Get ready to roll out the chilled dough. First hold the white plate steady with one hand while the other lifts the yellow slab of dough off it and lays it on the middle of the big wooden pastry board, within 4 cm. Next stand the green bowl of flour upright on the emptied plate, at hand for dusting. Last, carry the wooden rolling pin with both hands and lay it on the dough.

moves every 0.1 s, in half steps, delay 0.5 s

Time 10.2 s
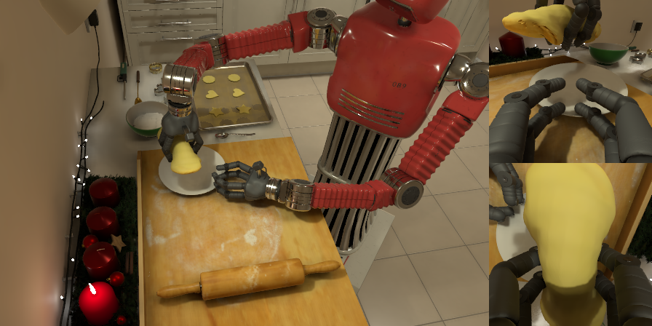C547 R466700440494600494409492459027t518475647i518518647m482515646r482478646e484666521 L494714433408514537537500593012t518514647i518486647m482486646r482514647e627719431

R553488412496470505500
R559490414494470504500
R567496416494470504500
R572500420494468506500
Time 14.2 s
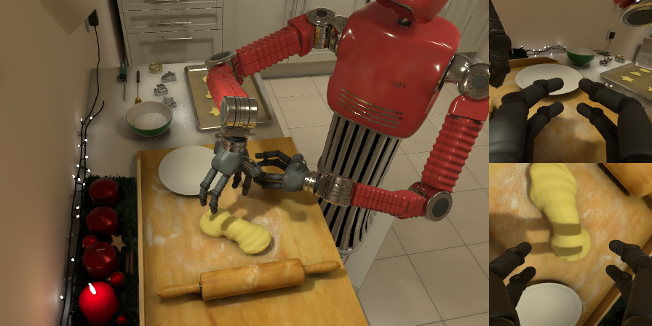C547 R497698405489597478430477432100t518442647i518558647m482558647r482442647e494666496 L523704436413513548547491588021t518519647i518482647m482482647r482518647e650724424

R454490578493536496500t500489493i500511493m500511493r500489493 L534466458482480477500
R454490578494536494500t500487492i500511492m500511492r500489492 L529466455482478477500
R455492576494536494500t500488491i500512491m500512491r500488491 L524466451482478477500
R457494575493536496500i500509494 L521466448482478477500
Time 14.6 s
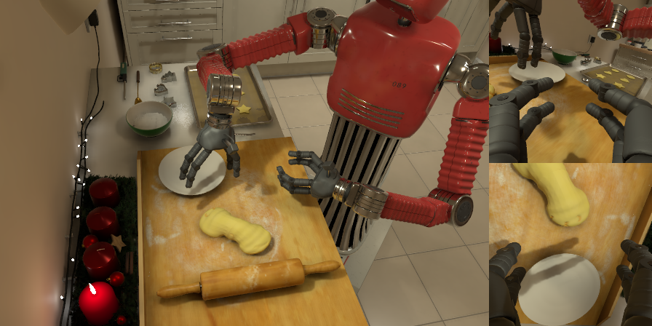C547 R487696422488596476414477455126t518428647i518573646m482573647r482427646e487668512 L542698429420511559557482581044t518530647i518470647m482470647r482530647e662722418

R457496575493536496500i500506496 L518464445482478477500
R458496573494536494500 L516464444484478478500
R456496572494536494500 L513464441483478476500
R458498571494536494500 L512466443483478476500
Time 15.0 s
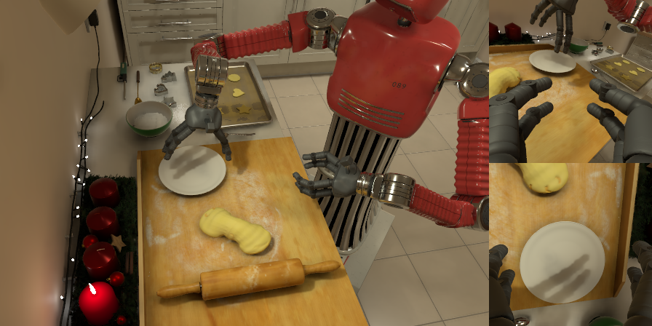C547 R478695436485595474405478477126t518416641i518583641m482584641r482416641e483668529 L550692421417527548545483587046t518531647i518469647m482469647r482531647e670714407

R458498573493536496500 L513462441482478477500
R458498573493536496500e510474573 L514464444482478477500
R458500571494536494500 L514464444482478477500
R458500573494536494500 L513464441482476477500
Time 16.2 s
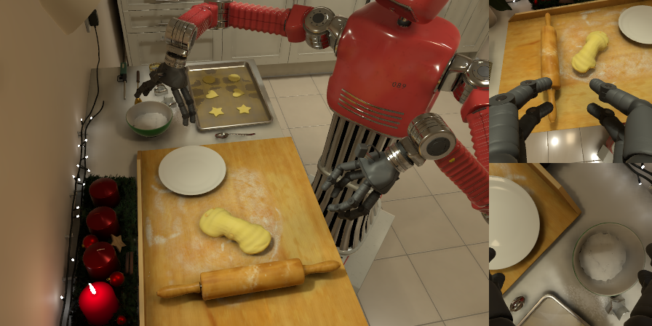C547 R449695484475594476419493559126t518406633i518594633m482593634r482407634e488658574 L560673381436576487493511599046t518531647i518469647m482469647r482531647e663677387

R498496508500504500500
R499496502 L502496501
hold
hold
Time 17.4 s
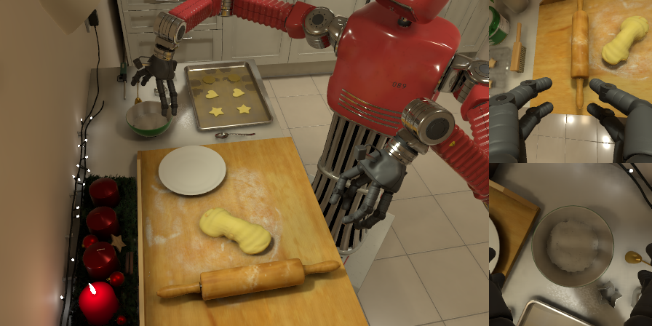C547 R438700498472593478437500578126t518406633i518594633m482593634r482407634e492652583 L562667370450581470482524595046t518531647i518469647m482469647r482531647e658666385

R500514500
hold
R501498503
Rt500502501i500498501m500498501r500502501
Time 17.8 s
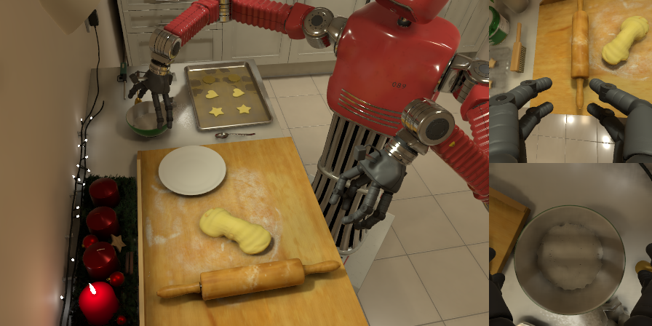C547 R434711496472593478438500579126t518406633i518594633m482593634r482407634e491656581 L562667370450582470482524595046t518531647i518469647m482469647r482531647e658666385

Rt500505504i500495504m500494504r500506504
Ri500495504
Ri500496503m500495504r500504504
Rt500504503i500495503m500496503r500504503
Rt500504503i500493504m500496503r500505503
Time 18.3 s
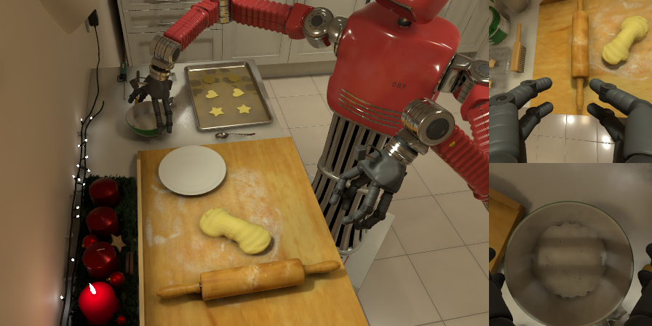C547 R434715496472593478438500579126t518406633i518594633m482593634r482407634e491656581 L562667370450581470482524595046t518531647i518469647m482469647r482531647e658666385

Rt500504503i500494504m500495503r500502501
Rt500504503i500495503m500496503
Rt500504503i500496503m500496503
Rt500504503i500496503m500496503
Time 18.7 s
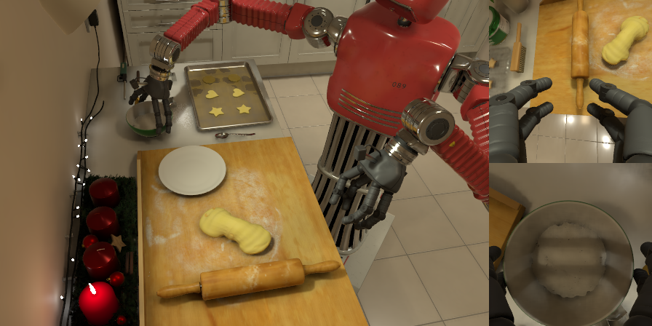C547 R434715496472593478438500579126t518411637i518590637m482588638r482412638e491656581 L562667370450582470482524595046t518531647i518469647m482469647r482531647e658666385

Rt500504502i500496502m500495503
Rt500499499i500494503m500499500
Ri500495503
Rt500504502i500495502m500492503r500506503
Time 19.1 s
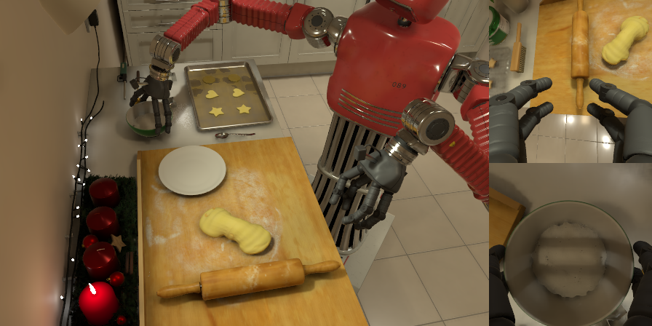C547 R434715496472593478438500579126t518416640i518583641m482583641r482414639e491656581 L562667370450581470482524595046t518531647i518469647m482469647r482531647e658666385

Rt500516506i500478506m500475508r500522508
Rt500526508i500461507m500459509r500538511
R502496501t500530508i500455506m500456508r500541510
R503482497i500456506r500538510
R506464496m500460507
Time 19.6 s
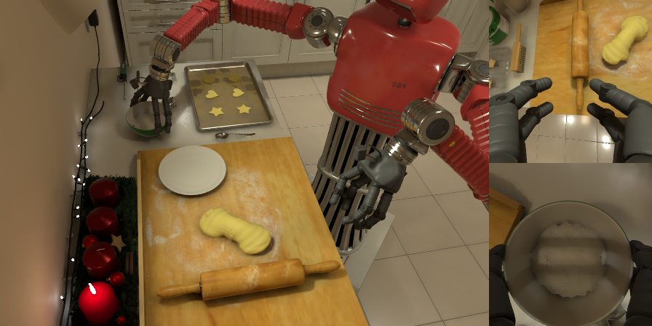C547 R434715496472593478438500579126t518416641i518578644m482581642r482413639e491656581 L562667370450582470482524595046t518531647i518469647m482469647r482531647e658666385

R506446494i500457506r500536509
R508434494
R507438492
R507446492
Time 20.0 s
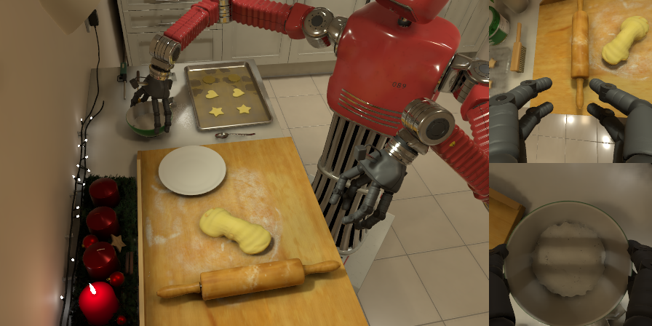C547 R434715496472593478438500579126t518420642i518575645m482575644r482420641e491656581 L562667370450581470482524595046t518531647i518469647m482469647r482531647e658666385

R505468497
hold
R501494503
hold
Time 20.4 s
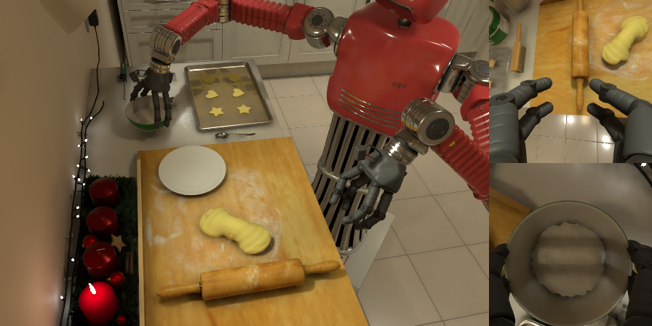C547 R435706495472593478438500579126t519420643i518575645m482575644r482420641e491656580 L562667370450582470482524595046t518531647i518469647m482469647r482531647e658666385

R505494497
R519494479500496500500
R537494455500490500500i500456506r500535509
R552494435500486500500
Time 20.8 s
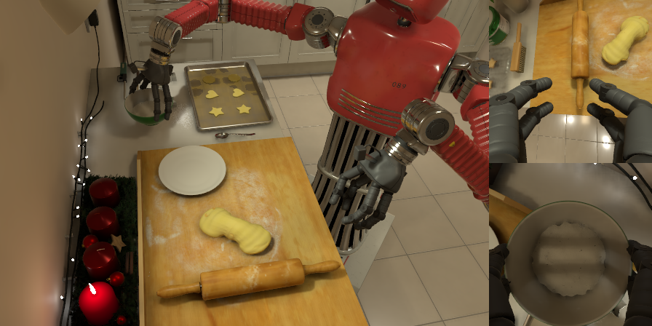C547 R436699494472593478438500579126t519420643i518575645m482575644r482420641e490656579 L562667370450582470482524595046t518531647i518469647m482469647r482531647e658666385

R559494427500484500500e484522457
R560492423500482500500
R560492425500482500500
R562494423498482499500
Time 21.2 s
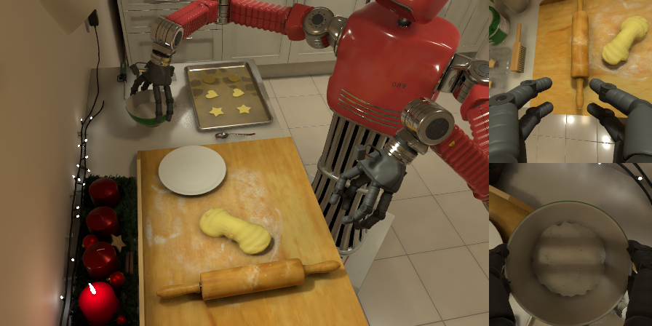C547 R438700491472593478437500577126t519420643i518575645m482575644r482420641e490657578 L562667370450582470482524595046t518531647i518469647m482469647r482531647e658666385

R563494421498482499500i500455506m500461507
R562494425500484500500
R562494425500484500500
R557494428498484499500
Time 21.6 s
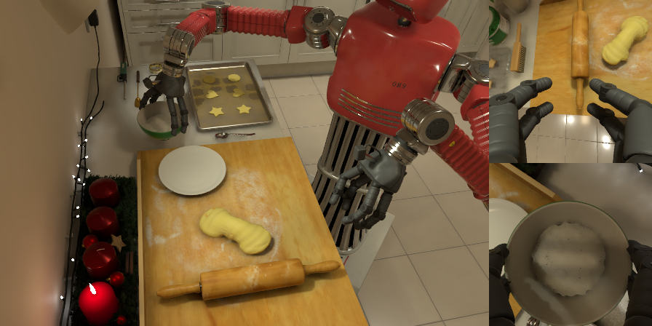C547 R450699475475593475428499569126t519420643i518575645m482575644r482420641e486662569 L562667370450582470482524595046t518531647i518469647m482469647r482531647e658666385

R556498430498484499500e497514436 L501496503
R541512452500488500500e500512460
R522526476e502512482
R508534494
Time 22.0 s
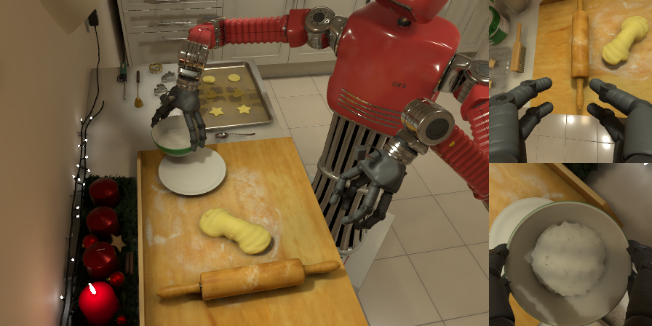C547 R463699459479594472420500560126t519420643i518575645m482575644r482420641e484668555 L562667370450582470482524595046t518531647i518469647m482469647r482531647e658666385

R502532501i501454506m501461507r501534509
R501524503
R501516503t499521507i501465507m501471507r501525508
R501506503t500507503i500489504m500490504r500508504
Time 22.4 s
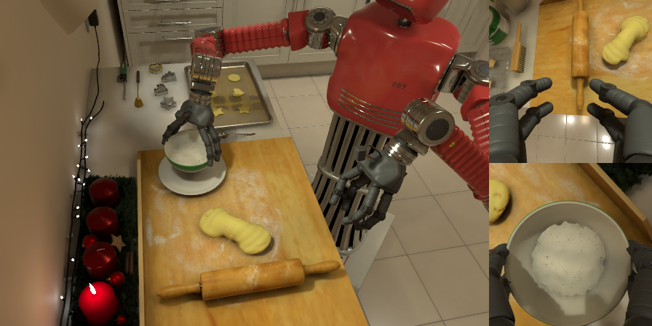C547 R473702446482594470414500552126t519420643i518575645m482575644r482420641e483671542 L562667369450582470482524595046t518531647i518469647m482469647r482531647e658666385

Rt500500499i500501500m500500501r500500501
R501502503500498500500t500500499r500501500
Rt500500499m500499501r500501500
R501500503500500500500t500499500i500500501m500498501
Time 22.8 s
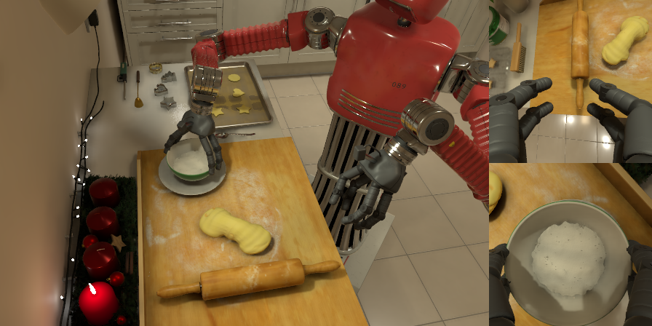C547 R473709445482594470414500552126t519420643i518575645m482575644r482420641e484674542 L562667370450582470482524595046t518531647i518469647m482469647r482531647e658666385

Rt500498499i500502500m500500501r500499500
Rt500495497i500507496m500504498r500492496
Rt500493496i500512491m500510494r500483491
Rt500493495i500512491m500514490r500482489
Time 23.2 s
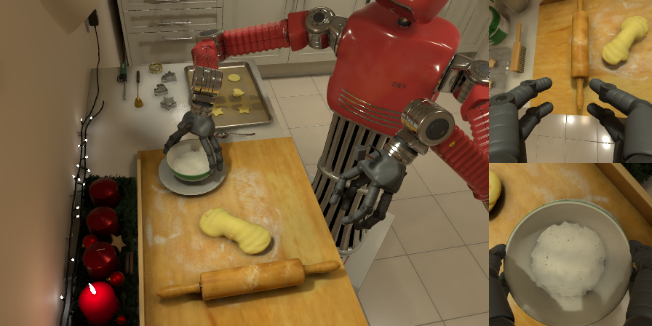C547 R473709445482593469414500551126t519417641i518577644m482579643r482416639e484674543 L562667370450582470482524595046t518531647i518469647m482469647r482531647e658666385

Rt500496497i500508494m500510492r500490493
Rt500499499m500503497
Rr500501500
Rr500501500
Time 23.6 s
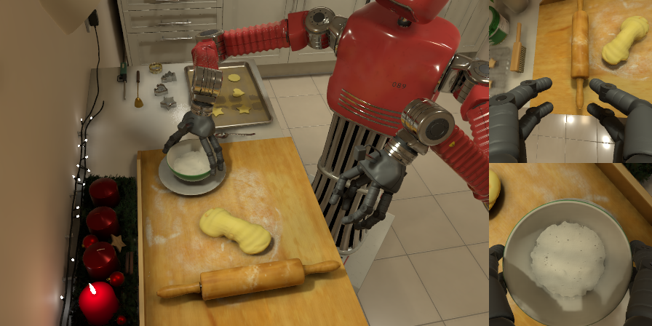C547 R473710445482593470414500551126t519414639i518581643m482582642r482411637e484674543 L562667370450582470482524595046t518531647i518469647m482469647r482531647e658666385

Rr500501501
Rr500501500
Rr500501501
R502492501r500502501
R503472503r500502501
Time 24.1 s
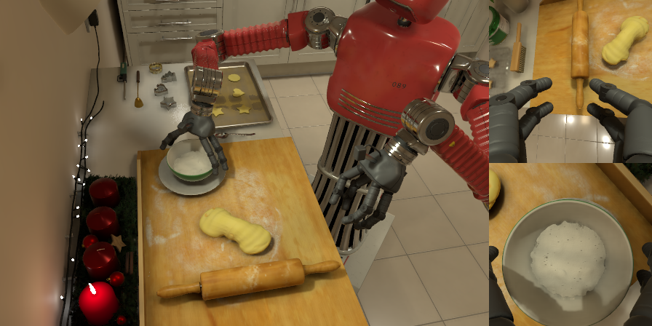C547 R473710445482593469414500551126t519409635i518591635m482592635r482401631e484674543 L562667370450582470482524595046t518531647i518469647m482469647r482531647e658666385

R503448503r500503502
R504430495498502499500r500503502
R507424479496506499500r500503502
R508432448492514498500r500504502
R510440417487522496500t500503502i500497502m500498502r500501500
R511450401485526495500t500506504i500494504m500495504r500503502
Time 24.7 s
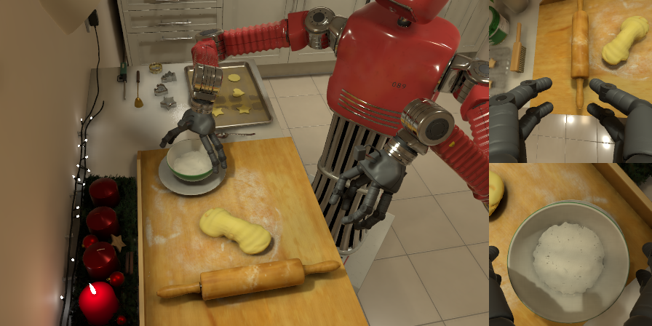C547 R473706445482593469414500551126t519409635i518591635m482592635r482404632e484674542 L562667370450582470482524595046t518531647i518469647m482469647r482531647e658666385

R512450397482528496500t500509506i500491506m500491506r500506504e516484404
R513454399482526496500t500510507i500489507m500489507r500509507e520480410
R511454399482526496500t500510506i500489507m500488507r500511507e526482412
R513458395482528496500t500509505i500489506m500489506r500512508e532480407
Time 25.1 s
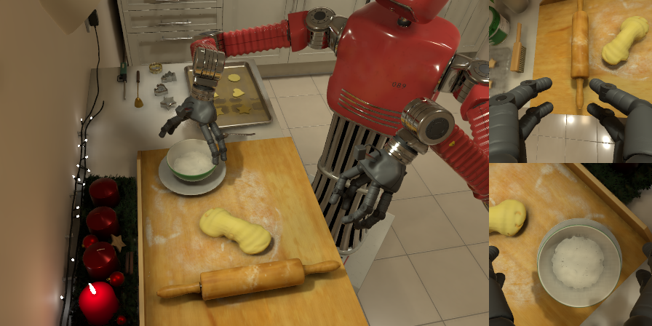C547 R474693440481593467417503556126t519409636i518591635m482592635r482407634e483670534 L562667370450581470482524595046t518531647i518469647m482469647r482531647e658666385

R513462393482528496500t500508503i500489504m500489504r500512506e537478409
R514464391482528496500t500506502i500489502m500490502r500512504e545474412
R510466396480528496500t500505501i500490501m500490501r500512502
R511470394480528498500t500504500i500490500m500490500r500510501
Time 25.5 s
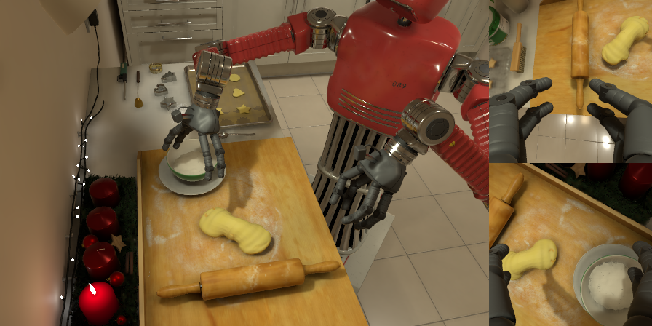C547 R477682416477589460431514571126t519419643i518581642m482582642r482414639e486667514 L562667370450581470482524595046t518531647i518469647m482469647r482531647e658666385

R511474392482528496500t500505500i500490500m500490500r500509500
R511476399482526496500t500507500i500490500m500490500r500509500
R511476407482524498500t500509500i500490500m500490500r500510500
R506482435487518500500t500509500i500490500m500489500r500511500
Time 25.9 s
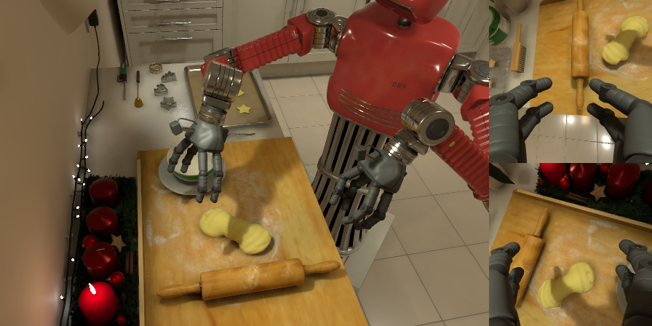C547 R479675392472585455448526581122t519429647i518567647m482568647r482429646e495662494 L562667370450581470482524595046t518531647i518469647m482469647r482531647e658666385

R505488458492512499500t500509500i500490500m500489500r500511500
R502494482t500508500i500490500m500489500r500511500
R499496496497502501500t500508500i500489500m500489500r500511500
Rt500508500i500489500m500488500r500511500
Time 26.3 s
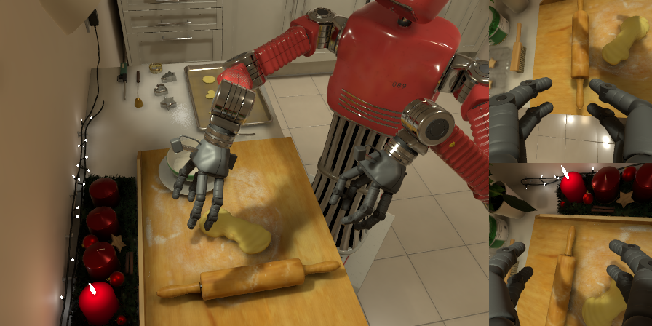C547 R481670370466580451466537586102t519437647i518555647m482556647r482441647e509654476 L562667369450582470482524595046t518531647i518469647m482469647r482531647e658666385

Rt500509500i500489500m500490500r500512500
Rt500509500i500495500m500495500r500506500
R500500500t500509500i500496500m500497500r500505500 L501500503
R500510500t500509500m500498500r500504500e501522496 L500510500e491522501
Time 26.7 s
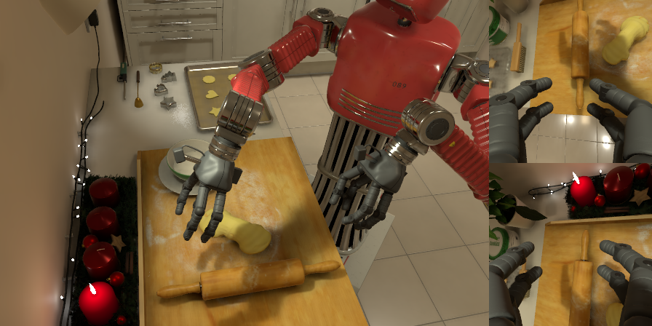C547 R482668362463578450472542587079t519448647i518543647m482543647r482454647e520648467 L562667370450581470482524595046t518531647i518469647m482469647r482531647e658666385

R502526501t500502499i500495499m500496499r500504499e501548492 L500526500e483546501
R500544500t500509497i500485496m500485496r500516496e499568489 L500542500501500498500e481562500
R501552498t500503500i500500499m500500499r500501500e499574489 L500550500e483568501
R502542501500500500500t500505499i500497499m500496499r500505499e499566489 L500540500e486560498
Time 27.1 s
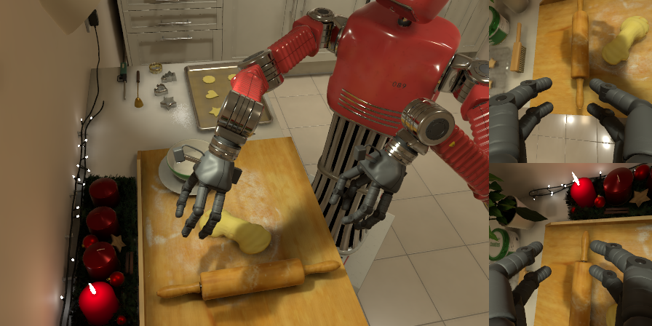C547 R482668362462578450472542587057t519459647i518533647m482533647r482465647e519648468 L562667370450582470482524595046t518531647i518469647m482469647r482531647e658666385

R502538501t500500501i500508502m500507502r500493502e497564489 L501540503e487558496
R499538502i500505501e497564491 L499538502e485556495
R499542502e497564491 L499540502e487556496
R502532501r500498500e499556489 L502534501e487550494
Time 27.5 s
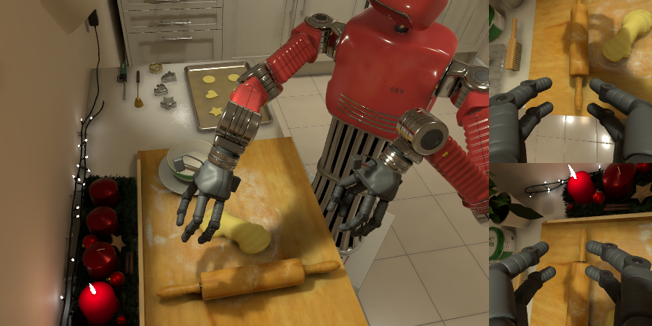C547 R481676362462578450472542587040t519468646i518524645m482524645r482475645e519657466 L562674369451582471482523596046t518531647i518469647m482469647r482531647e656675385

R504534501m500501500e500560487 L503536503e487552494
R502536501e500562487 L500536500e485554493
R499540502e500564487 L499540502e485556495
R501534503e502560486 L501536503e485552495
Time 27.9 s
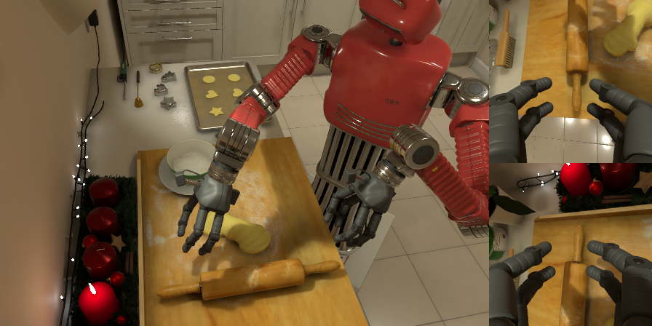C547 R481685361463578450472542587044t519469646i518530646m482529646r482470647e519671464 L562684369451582471482524596046t518531647i518469647m482469647r482531647e653688385

R501534503e505562485 L503534503e485554495
R501532503e507560483 L502532501e481552494
R501528503e511560480 L501528503e478552495
R503516503e513550479 L501518504e475544494
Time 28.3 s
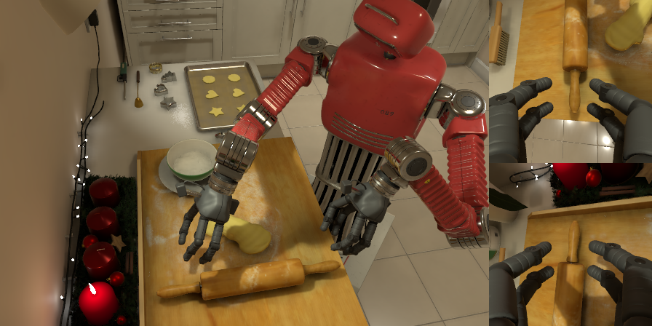C547 R481694361463578450472542587045t519469647i518531646m482531647r482469647e518684462 L562692369451582471482524596046t518531647i518469647m482469647r482531647e650699384

R503500503e516528482 L501502504e479528500
Re513510492 Le489510503
R501490503 L503494503
hold
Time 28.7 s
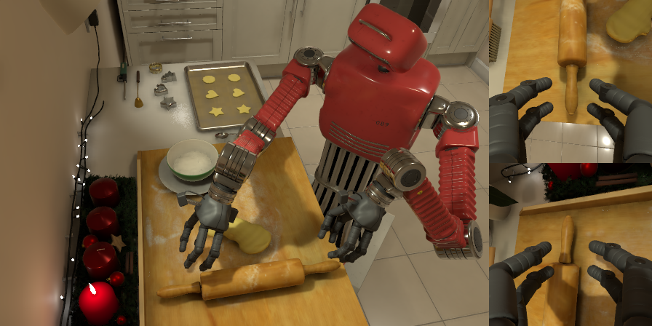C547 R481702362463578450472542587045t519469647i518531646m482531647r482469647e519698459 L562700369451582471482524596046t518531647i518469647m482469647r482531647e647710383

hold
R491506482497508501500t500501500i500499500m500499500r500501500 L488510492497500501500t500499500i500502500m500502500r500499500e511500497
R480514464496514501500 L478522484495500503500i500503499m500503499r500497499e523498493
R473530454498516499500t500505499i500492499m500492499r500508499 L478538483495500503500t500494499i500510498m500510498r500490498e532502493
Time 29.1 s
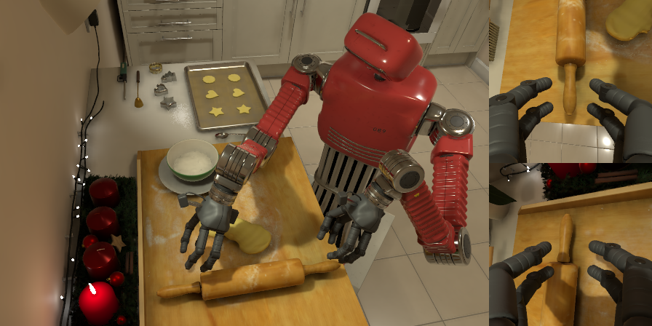C547 R482702362462578450472542586045t519469647i518531646m482531647r482469647e522704456 L562701370450582470482524595046t518531647i518469647m482469647r482531647e643716382

R474540456498516499500t500501500i500499500m500499500r500501500 L485546487497500503500t500498500i500502500m500502500r500498500e535508495
R486538470t500503500i500497500m500497500r500503500 L494542494t500495499i500506499m500507499r500494499e530514499
R497536484t500500501i500501500m500502500r500499500 L499534496t500501501i500497501m500497501r500503501
R501532490i500501500m500501500 L501526496t500501500
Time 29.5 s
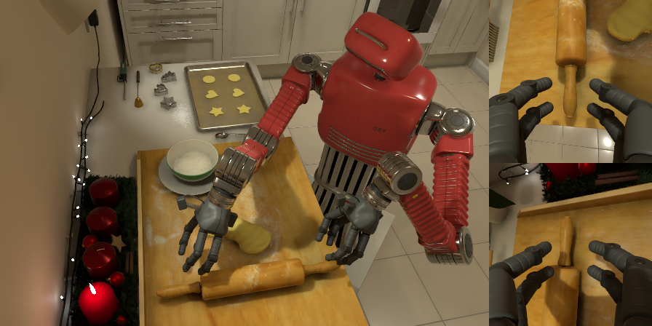C547 R480704359460578451475543587045t519470647i518531646m482530647r482469647e522703455 L560703369450581469482525595045t518531647i518470647m482470647r482531647e644716382

R503524490t500499500r500499500 L504522495
R504512493 Lt500501500m500498500
L500502500
hold
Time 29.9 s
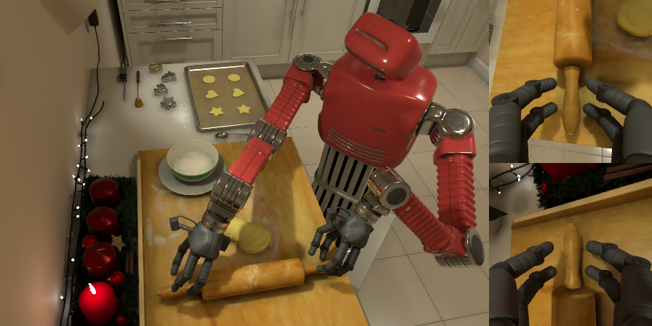C547 R476712352457577454483543589038t519473646i518527646m482527646r482473646e526694452 L558713366449580468482526595035t518526646i518476646m482476646r482525646e650717381

Rt500502500i500499500m500499500r500501500 L501498503t500499500i500502500m500502500r500498500
R499498502t500505500i500496500m500496500r500504500 Lt500495500i500505500m500505500r500495500
R499498502500502500500 Li500505500m500505500
Rt500505500i500496500m500496500r500504500 Lt500495500i500505500m500505500r500495500
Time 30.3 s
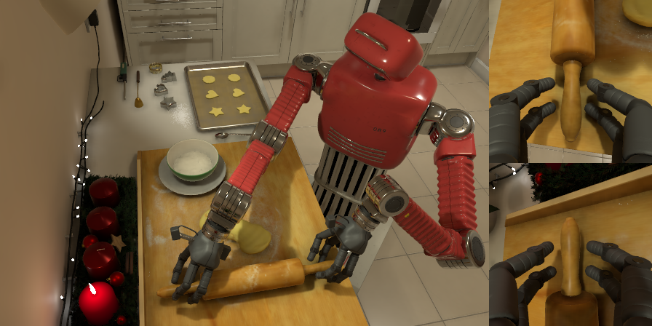C547 R476717350457577454483543588040t519472647i518528646m482528646r482472646e527694452 L558717365449580468482526595039t518528646i518473647m482472647r482528647e652720382

Rt500505500i500496500m500496500r500504500 Lt500495500i500505500m500505500r500495500
Rt500505500i500496500m500496500r500504500 Lt500495500i500505500m500505500r500495500
Rt500505500i500496500m500496500r500504500 Lt500495500i500505500m500505500r500495500
Rt500505500i500496500m500496500r500504500 Lt500495500i500505500m500505500r500495500
Rt500505500i500496500m500496500r500504500 Lt500495500i500505500m500505500r500495500
